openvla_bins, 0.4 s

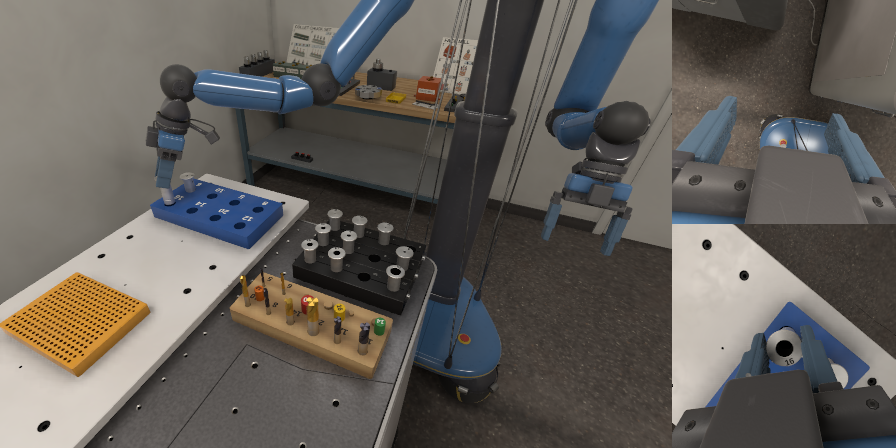R -408 -108 844, -36 83 42, -41 -55 73, 35. L 468 32 698, -17 94 28, -91 -26 33, 94. Base. Camera 1449, 1 -80 -60

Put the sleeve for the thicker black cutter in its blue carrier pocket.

128 129 129 128 128 128 1 128 128 128 128 128 128 255 128 128 128
